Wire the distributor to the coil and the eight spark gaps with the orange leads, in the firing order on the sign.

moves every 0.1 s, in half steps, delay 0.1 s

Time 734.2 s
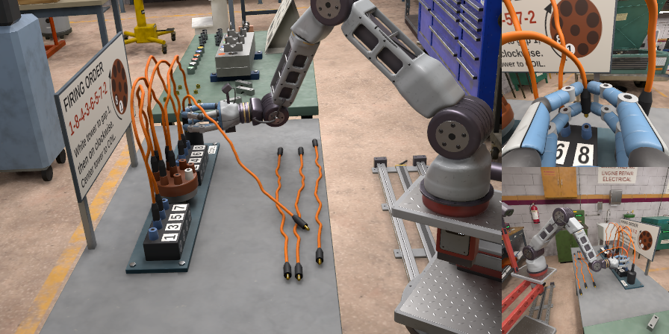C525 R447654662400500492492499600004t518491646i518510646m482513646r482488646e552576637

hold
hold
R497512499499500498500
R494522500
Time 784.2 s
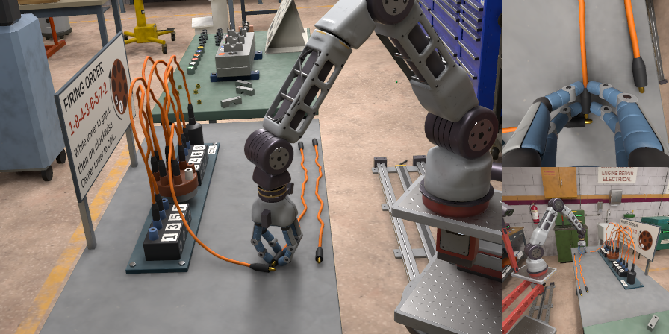C525 R506687534502600505591501459003t519491646i518510646m482513646r482488646e564559563

R472476509520478515500
R461478517531468517500
R455478523539462521500
R452480526543458522500
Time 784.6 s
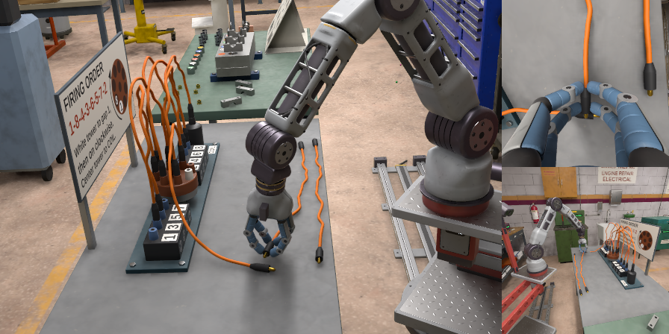C525 R500681536490598516595514473003t519491646i518510646m482513646r482487646e567558562

R453480530543460522500
R450478533543462522500
R447476537545462523500
R444474542545464523500
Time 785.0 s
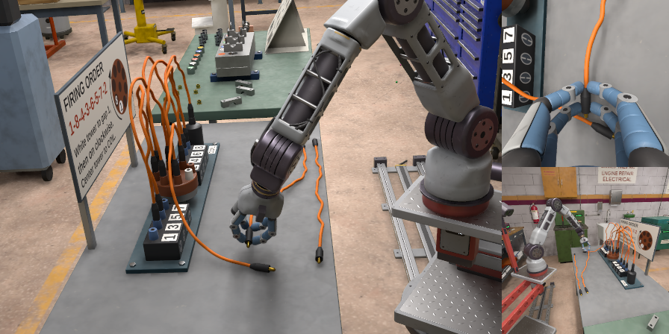C525 R489677543468587538595531507003t519491646i518510646m482513646r482487646e567559558

R443472544545464523500
R442468547545466521500
R442468547545466521500
R440468547543466522500r500536478
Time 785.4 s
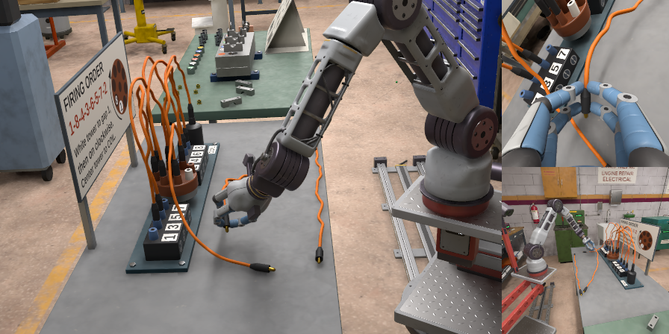C525 R477670552445565551583538542003t519491646i518510646m482513646r482487646e565561556

R442468547544464519500
R444468548544464519500
R448468547544464519500
R449470544542462518500
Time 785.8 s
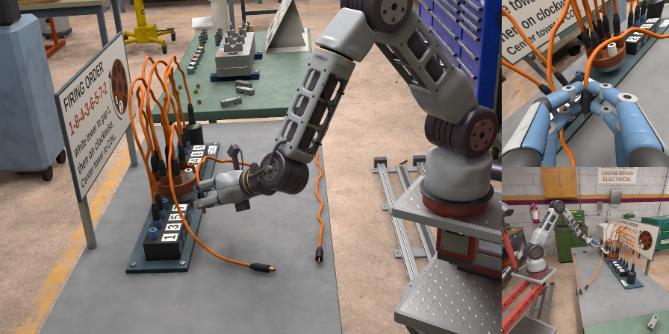C525 R464662562424540552564530571003t519491646i518510646m482513646r482487646e561563558

R452470541542460518500
R456472538540458518500
R460478532538456519500
R461486523530462515500
